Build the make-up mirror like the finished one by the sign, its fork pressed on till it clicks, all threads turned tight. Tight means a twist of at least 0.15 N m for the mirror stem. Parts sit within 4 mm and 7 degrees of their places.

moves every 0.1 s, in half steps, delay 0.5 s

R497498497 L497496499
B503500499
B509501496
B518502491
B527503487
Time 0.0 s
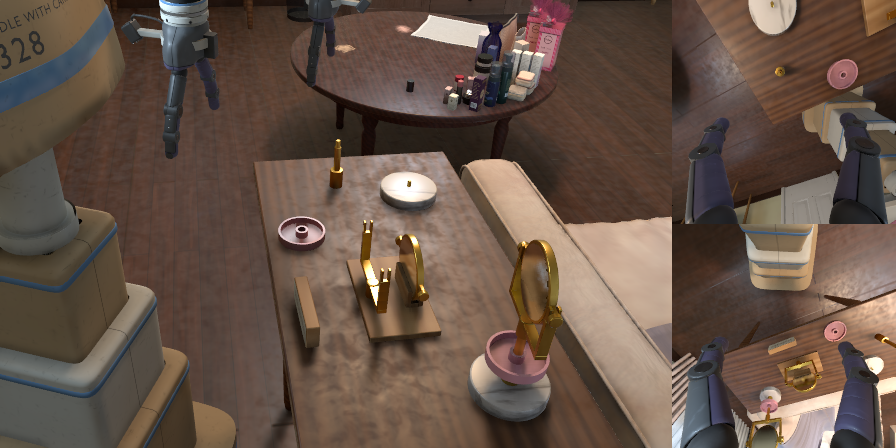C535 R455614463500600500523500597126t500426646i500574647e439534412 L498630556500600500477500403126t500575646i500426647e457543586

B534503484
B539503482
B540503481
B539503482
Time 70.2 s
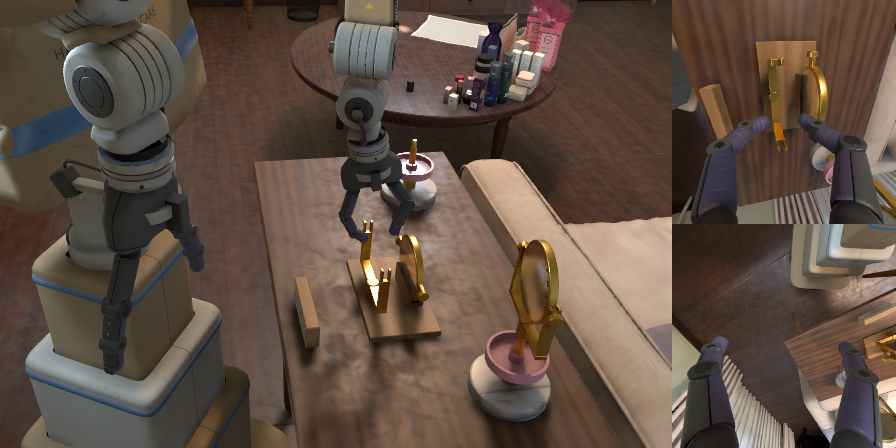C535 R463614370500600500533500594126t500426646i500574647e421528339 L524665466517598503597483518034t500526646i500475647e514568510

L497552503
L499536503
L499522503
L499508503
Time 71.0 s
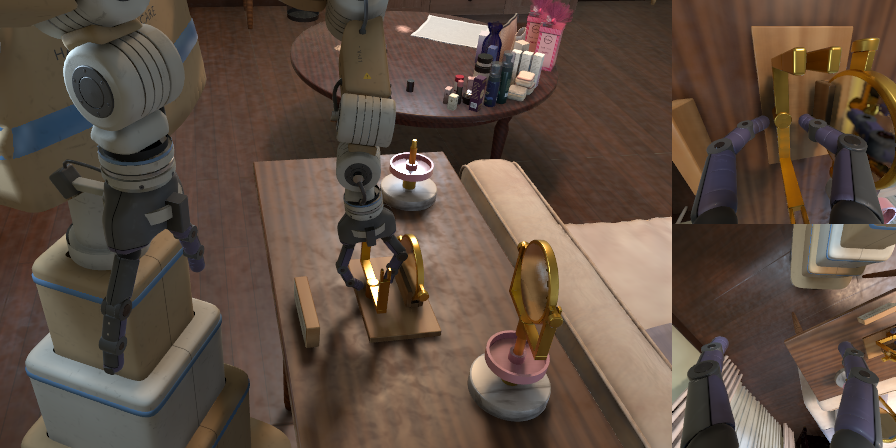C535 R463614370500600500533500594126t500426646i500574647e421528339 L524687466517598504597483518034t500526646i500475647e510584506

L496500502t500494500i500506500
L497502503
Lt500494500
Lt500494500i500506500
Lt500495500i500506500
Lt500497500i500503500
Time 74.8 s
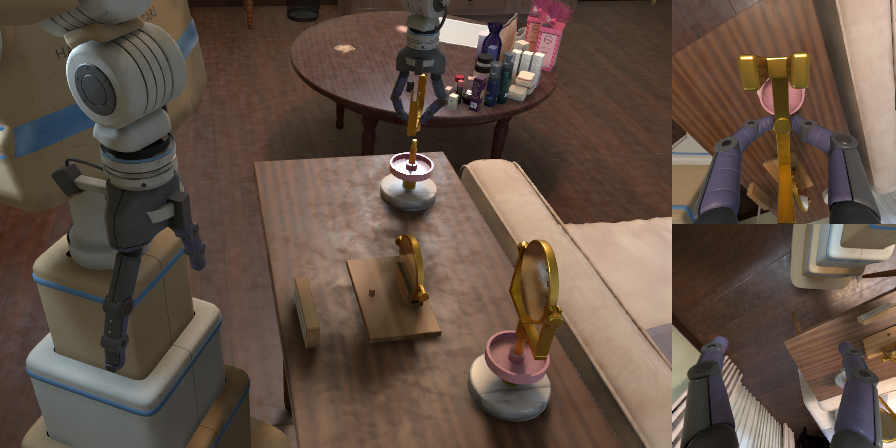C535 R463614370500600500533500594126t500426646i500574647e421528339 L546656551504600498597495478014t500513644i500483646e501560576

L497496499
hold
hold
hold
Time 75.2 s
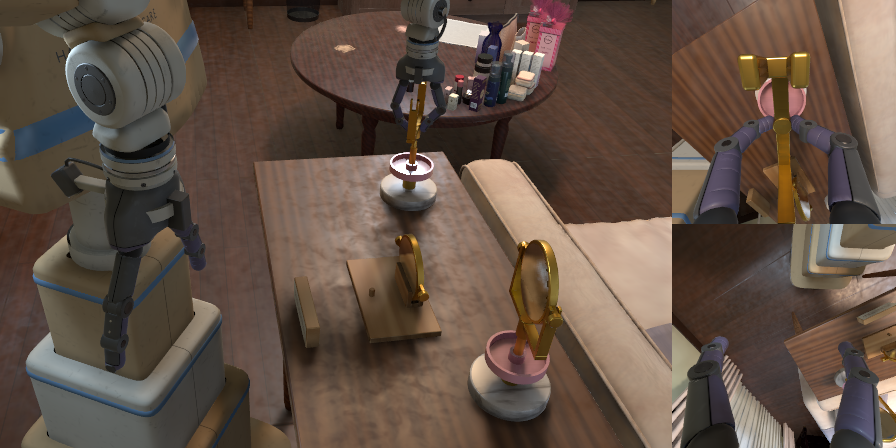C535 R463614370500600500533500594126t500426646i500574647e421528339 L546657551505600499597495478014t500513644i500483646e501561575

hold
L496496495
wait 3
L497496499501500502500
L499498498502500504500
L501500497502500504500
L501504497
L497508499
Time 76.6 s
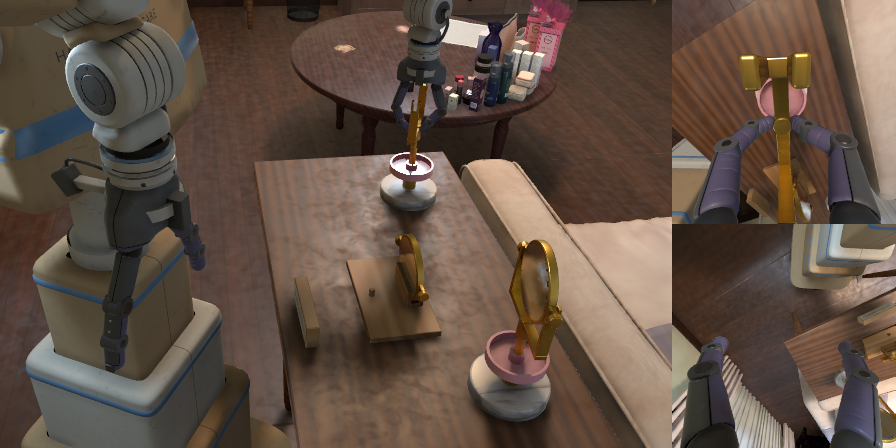C535 R463614370500600500533500594126t500426646i500574647e421528339 L547658550503600499597497478014t500513644i500483646e503561573

L498496501i500556448
hold
hold
hold
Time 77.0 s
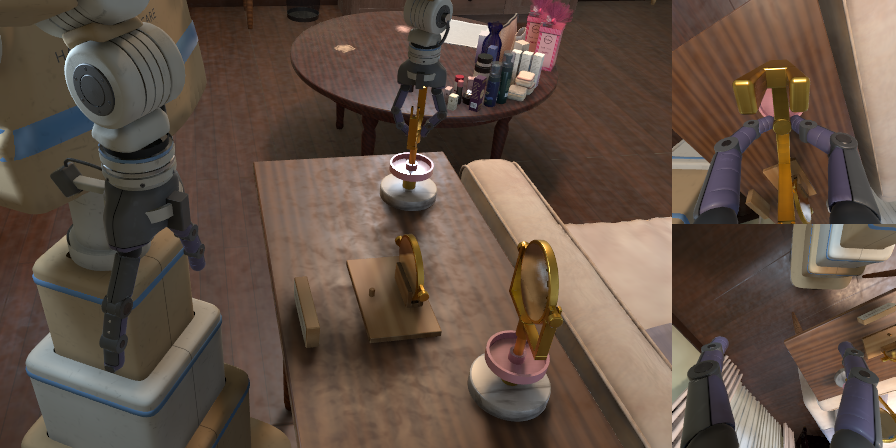C535 R463614370500600500533500594126t500426646i500574647e421528339 L546659550503600499597497478014t500513644i500483646e503562573

hold
L497494499
L498494501
L498494501499500503500
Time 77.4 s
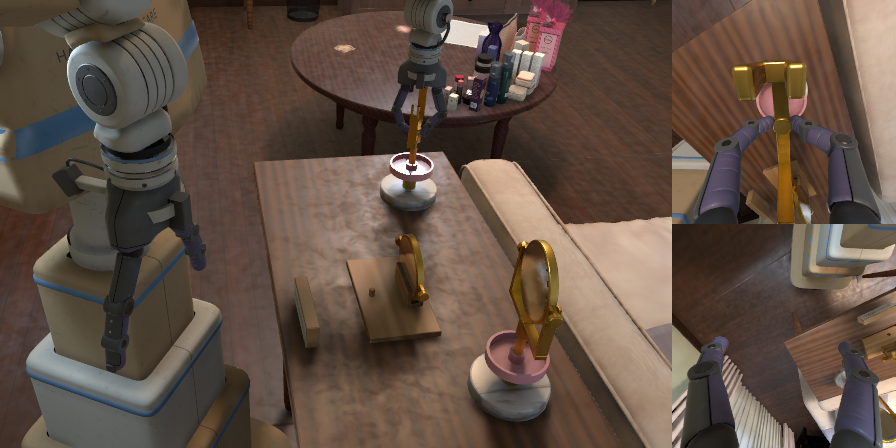C535 R463614370500600500533500594126t500426646i500574647e421528339 L547659550503600499597497478014t500513644i500483646e503562573

L499496503497500503500
L498500501
L497504499
L497506499
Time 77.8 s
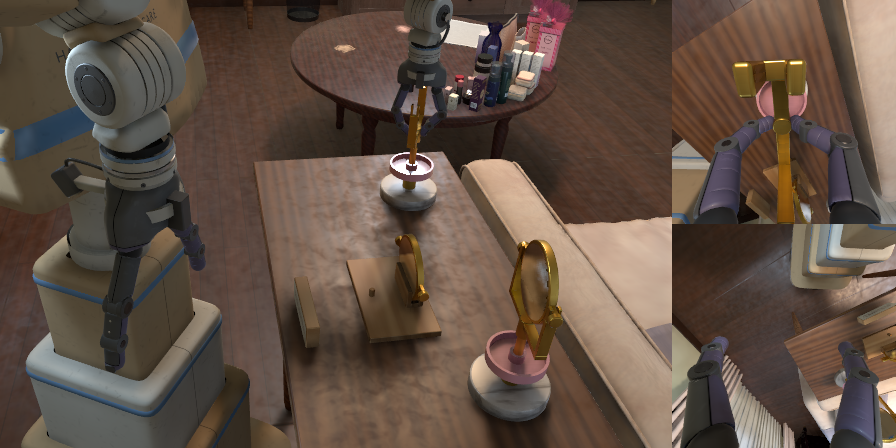C535 R463614370500600500533500594126t500426646i500574647e421528339 L547659550503600499597497478014t500513644i500483646e503562573

L497506499
L496506500
L496506500i500556447
L497506499
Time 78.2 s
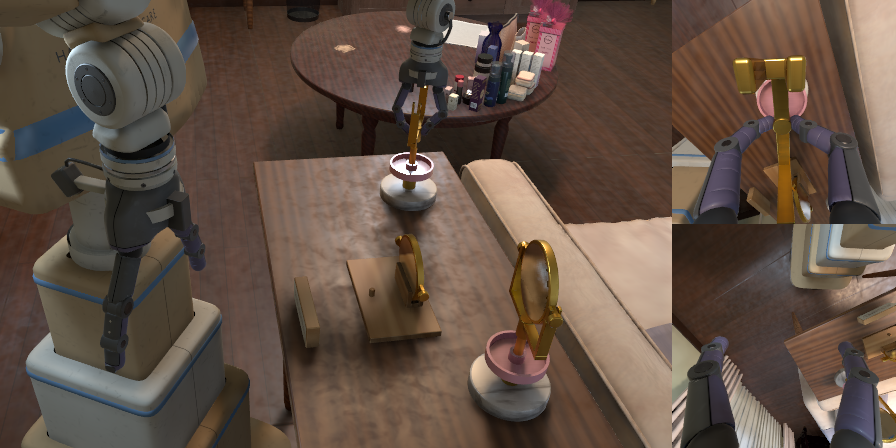C535 R463614370500600500533500594126t500426646i500574647e421528339 L547660550501600498597498478014t500513644i500483646e503562572

L497506499
L497504499
L496502500
L497496499
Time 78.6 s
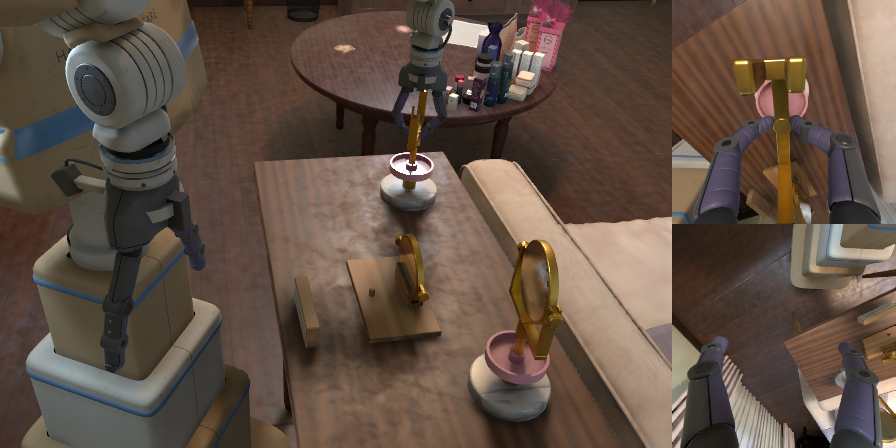C535 R463614370500600500533500594126t500426646i500574647e421528339 L547661550501600498597498478014t500513644i500483646e503563572

hold
hold
hold
hold
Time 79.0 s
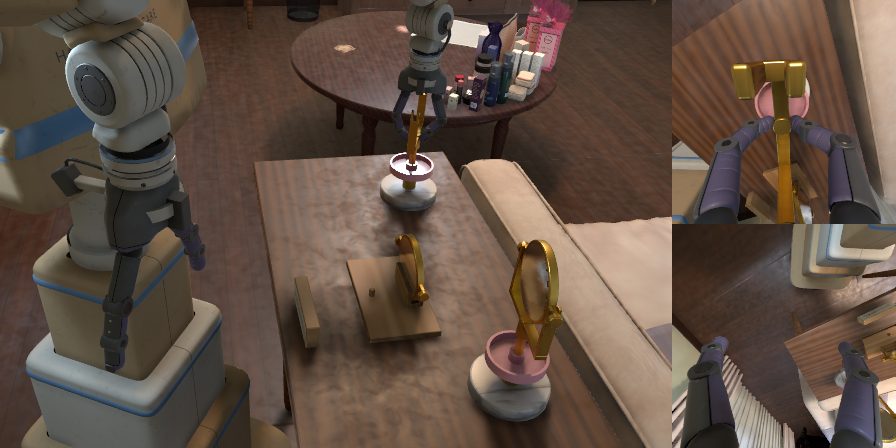C535 R463614370500600500533500594126t500426646i500574647e421528339 L547663550501600498597498478014t500513644i500483646e504564572

hold
L496496500t500480491i500536479
Lt500499500i500501500
L497494499t500502500i500498500
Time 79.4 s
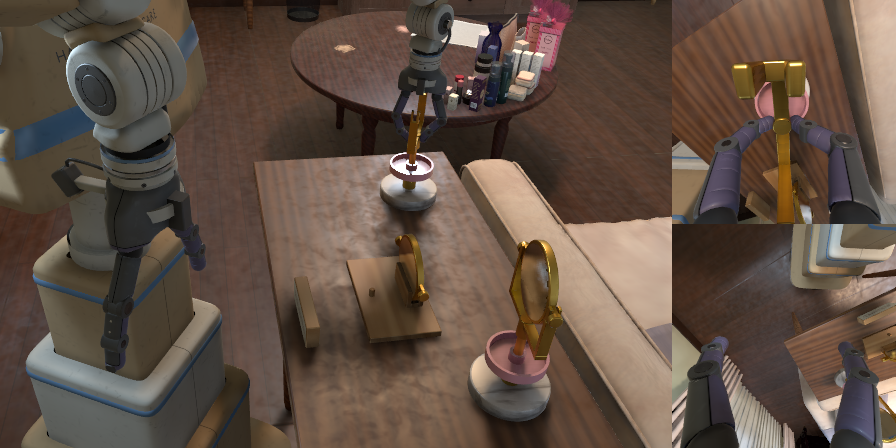C535 R463614370500600500533500594126t500426646i500574647e421528339 L547663550501600498597498478014t500513644i500483646e504564572

L497494499t500503500i500497500
L496484500501500502500t500502499
L494474500
L494470500503500501500
L496474500
L496484500503500501500t500502501
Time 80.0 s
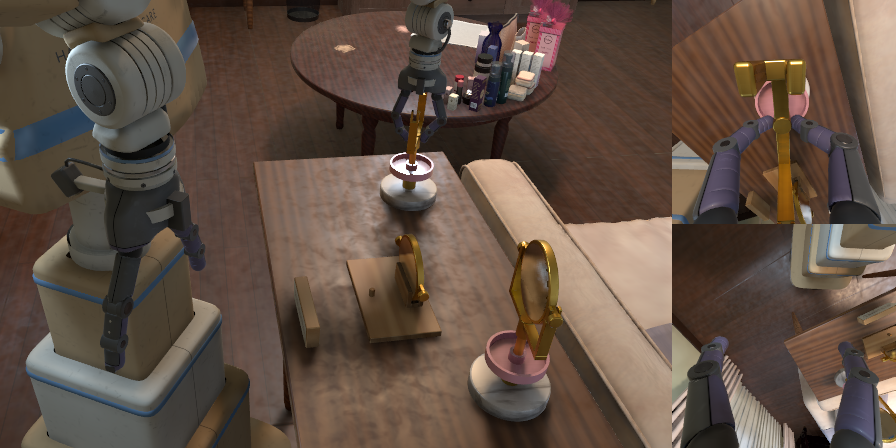C535 R463614370500600500533500594126t500426646i500574647e421528339 L547662550501600498597498478020t500516645i500480647e504564572

L497492499t500503502
Lt500503502
Lt500502501
Lt500496501i500505500
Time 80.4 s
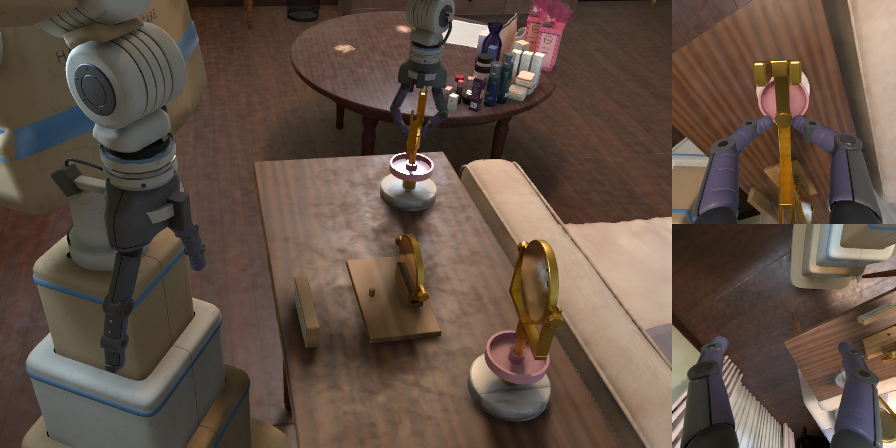C535 R463614370500600500533500594126t500426646i500574647e421528339 L546658551501600499597499478021t500517644i500479647e503561573

hold
Lt500495500i500505500
Lt500494500i500505500
Lt500494500i500505500
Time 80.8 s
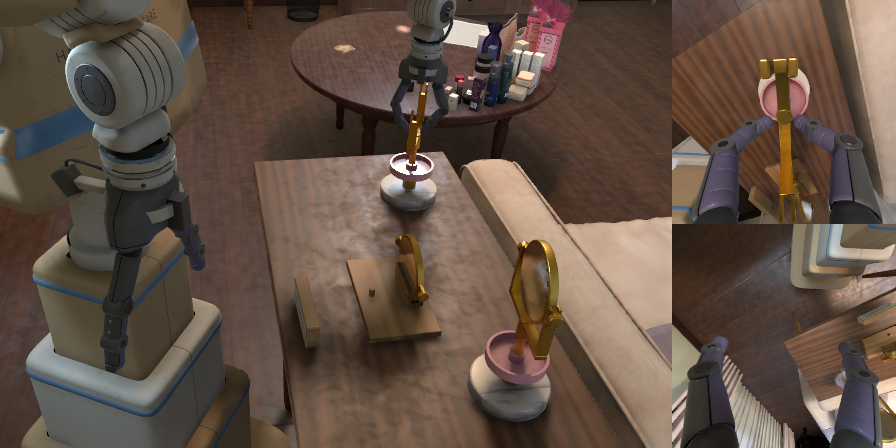C535 R463614370500600500533500594126t500426646i500574647e421528339 L546657550500600500597500478025t500520646i500479647e503561572

Lt500494500i500505500
Lt500494500i500505500
Lt500494500i500506500
Li500506500
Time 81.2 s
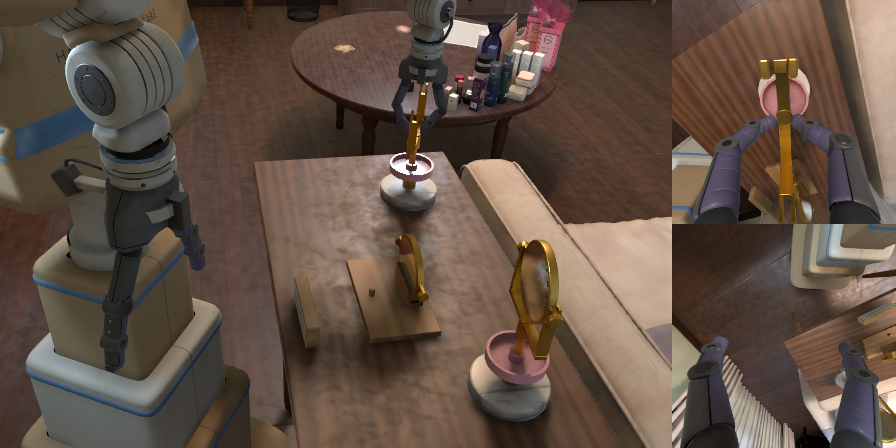C535 R463614370500600500533500594126t500426646i500574647e421528339 L546657551500600500597500478014t500515646i500485647e503561572

L497504499i500506500
L497510497t500488494i500517492
L497514499t500484491i500523487
L497520499t500472481i500539471
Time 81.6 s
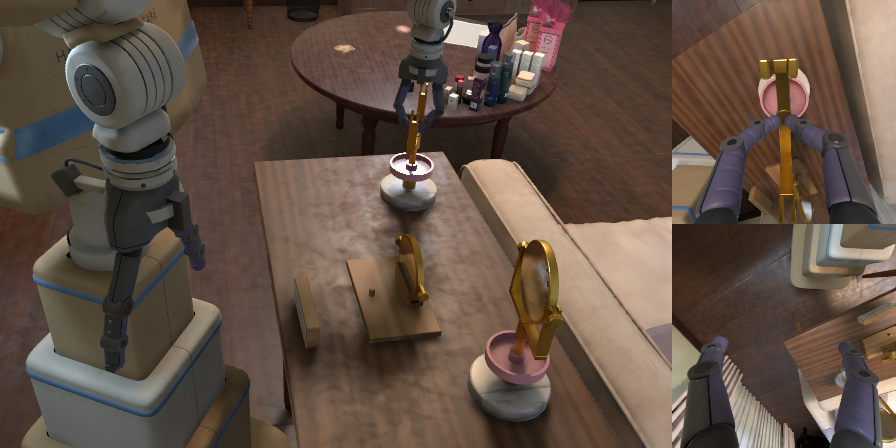C535 R463614370500600500533500594126t500426646i500574647e421528339 L546657551500600500597500478000t500507646i500490647e503561572

L496522500t500460465i500552445
L496524502t500461466i500552446
Lt500462467i500552447
Lt500463468i500552448
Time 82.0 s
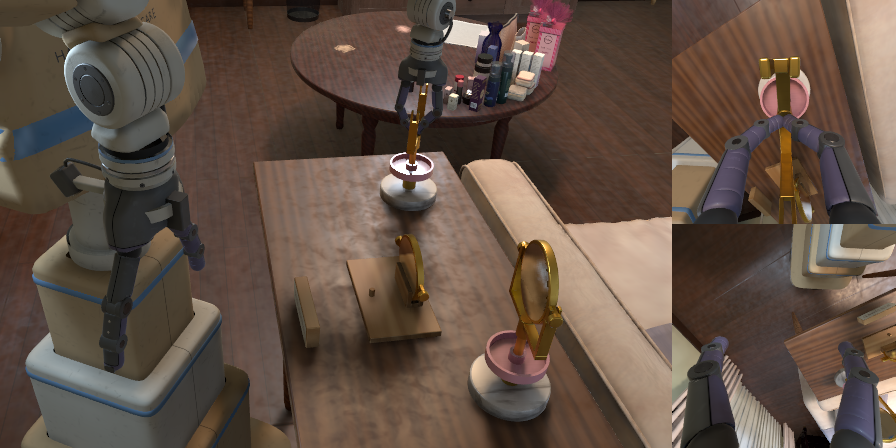C535 R463614370500600500533500594126t500426646i500574647e421528339 L546658550500600500598500478000t500505646i500493646e504562572

hold
hold
L496512500t500467473i500548455
L496504500t500485489i500529480
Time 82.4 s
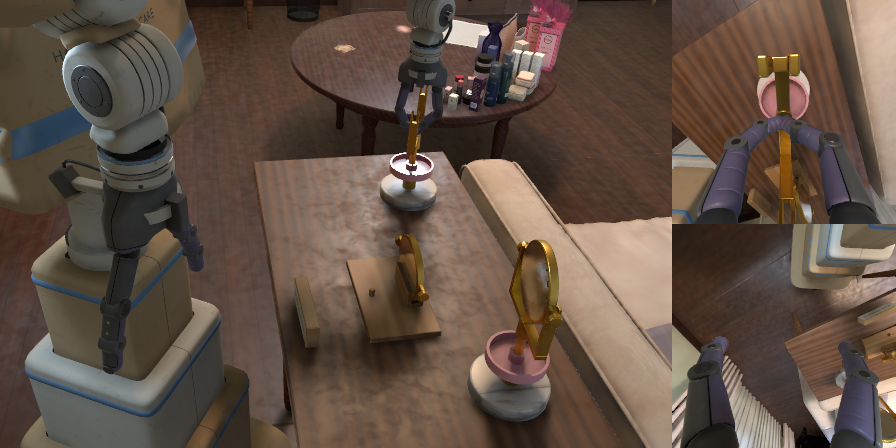C535 R463614370500600500533500594126t500426646i500574647e421528339 L546658550501600500598499478000t500502644i500494645e504562571

L496496500t500510500i500498498
L496492500t500519502i500484502
hold
L496496500500500500500
L497502499i500494501
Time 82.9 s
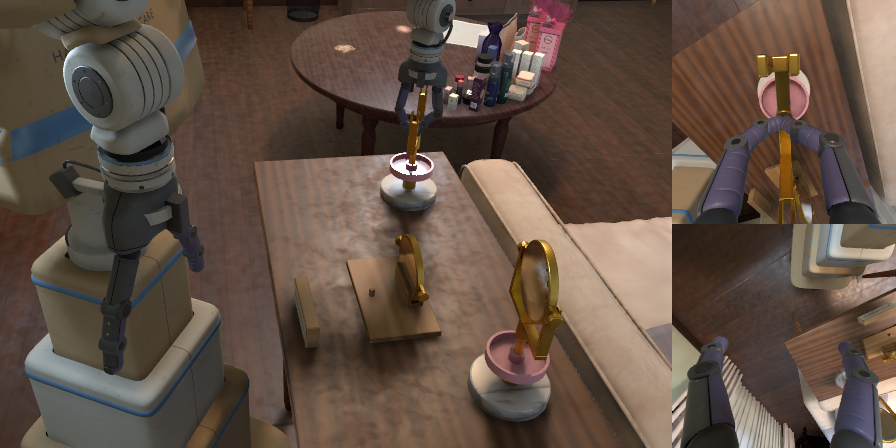C535 R463614370500600500533500594126t500426646i500574647e422529339 L546658550500600500597500478000t500504644i500494645e504562571

L497508499
L497514499
L498518501
hold
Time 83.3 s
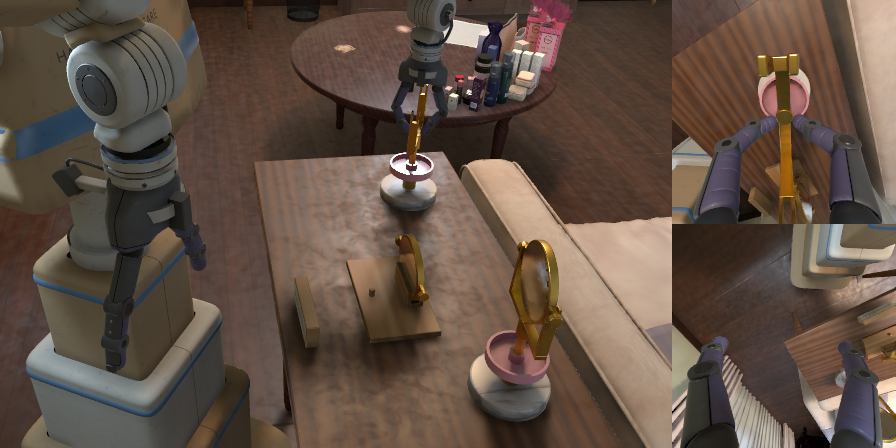C535 R463614370500600500533500594126t500426646i500574647e421528339 L546658550500600500597500478025t500522646i500480647e503562572

L497502499
hold
hold
Lt500495500i500506500
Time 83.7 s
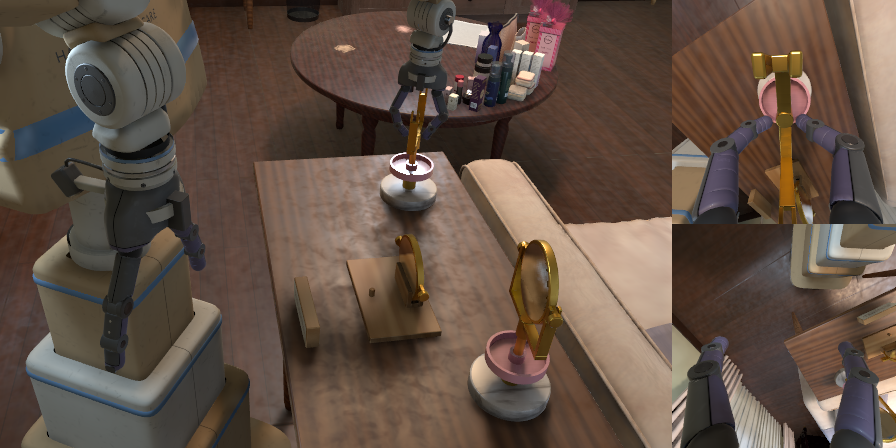C535 R463614370500600500533500594126t500426646i500574647e421528339 L546661550500600500597500478027t500522646i500479647e504563571

hold
Lt500495500
Lt500501500i500506500
Lt500494498i500509497
Lt500488495i500518492
Lt500482493i500524488
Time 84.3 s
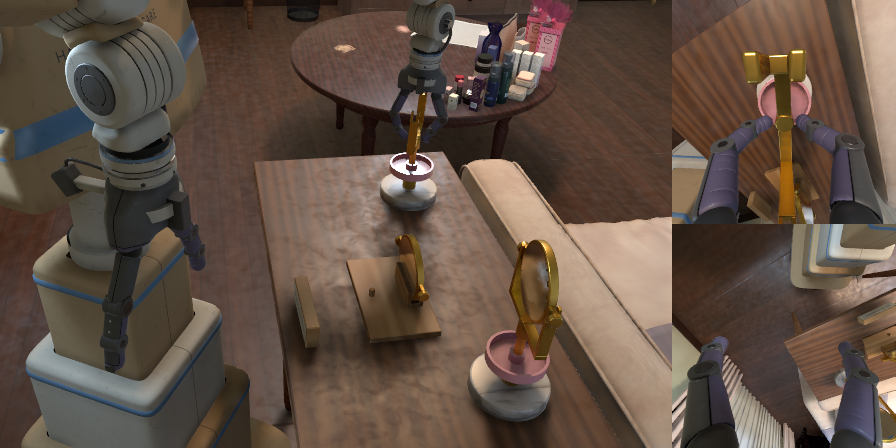C535 R463614370500600500533500594126t500426646i500574647e421528339 L546662550500600500597500478023t500520646i500481647e504564571

L498494501
Lt500483493
hold
Li500524489
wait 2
Lt500492497i500512495
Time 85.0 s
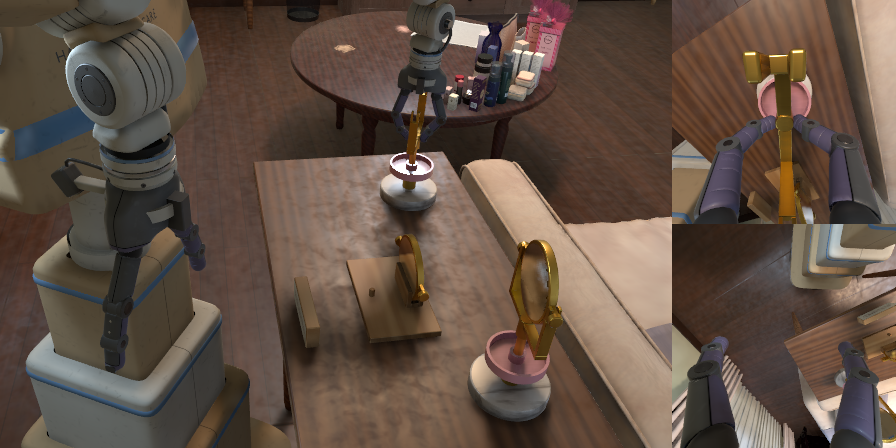C535 R463614370500600500533500594126t500426646i500574647e421528339 L546662550500600500597500478016t500517646i500485647e504564571

L497496499t500501500i500501500
Lt500502500i500498500
L497492499t500504500i500496500
L497476499t500504500i500496500
L497458499
L494436496500498500500t500501500i500497500
L491418489500494500500
L487404475500492500500
L483402459501490502500e500452489
L481416439501488502500e509444470
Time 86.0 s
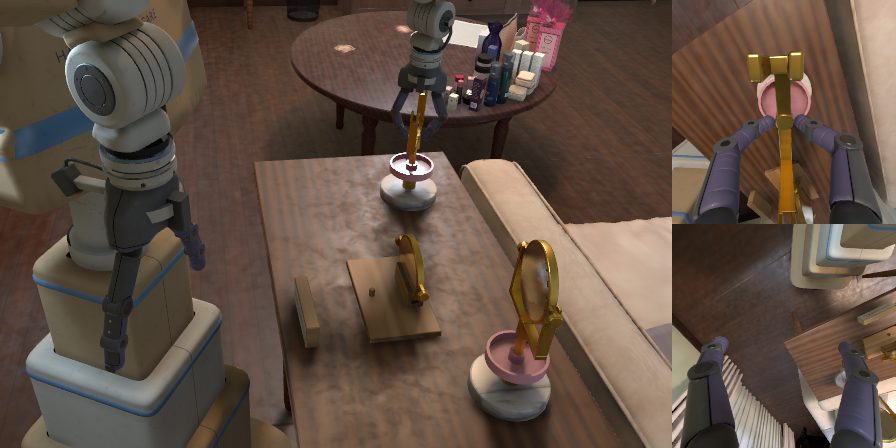C535 R463614370500600500533500594126t500426646i500574647e421528339 L546658550500600500597500478026t500522646i500480647e503562572

L479432420501488502500e516444456
L481458404501486502500e525458442
L483484397501486502500e531478435
L486510395500486500500e536498426
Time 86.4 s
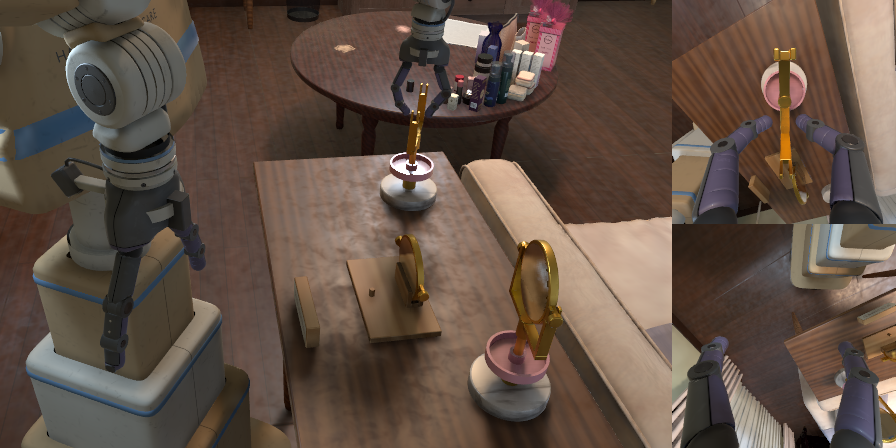C535 R463614370500600500533500594126t500426646i500574647e421528339 L545642547501600499598499482028t500522646i500478647e501554573

L489526396498486501500e535508424
L490538400498486501500
L493544405498486501500
L495550405500486500500
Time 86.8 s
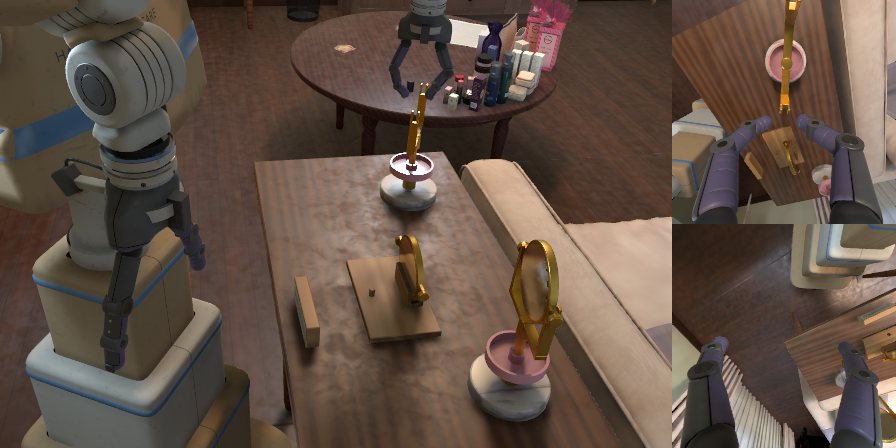C535 R463614370500600500533500594126t500426646i500574647e421528339 L541631527500600500600500492028t500522646i500478647e506545564

L495552406499486498500
L494554407497488499500
L495552411497488499500
L495548415499488498500
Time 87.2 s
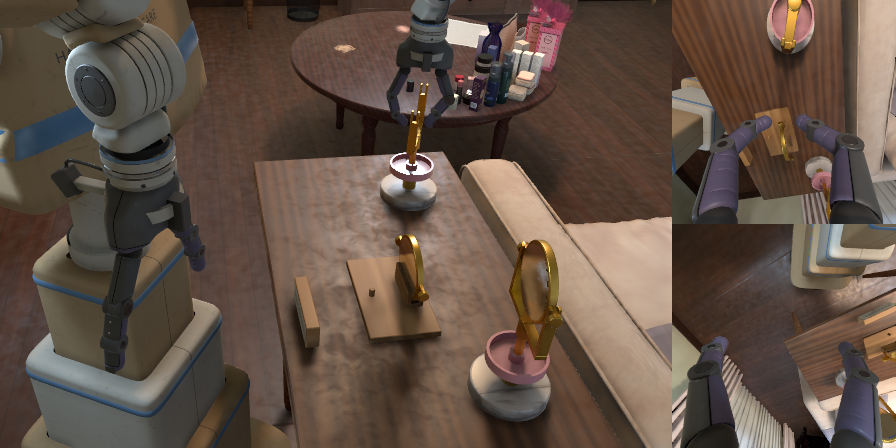C535 R463614370500600500533500594126t500426646i500574647e421528339 L540637509500600501600500501028t500522646i500478647e513548548

L494542424499490498500
L493532436499494498500
L494524448499496498500
L496514465497496499500
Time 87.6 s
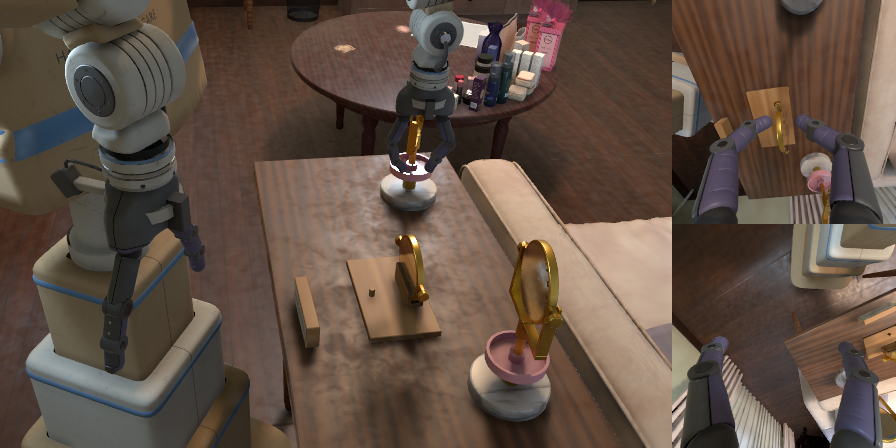C535 R463614370500600500533500594126t500426646i500574647e421528339 L540650487499600500599501512028t500522646i500478647e516557529

L497510477
hold
hold
hold
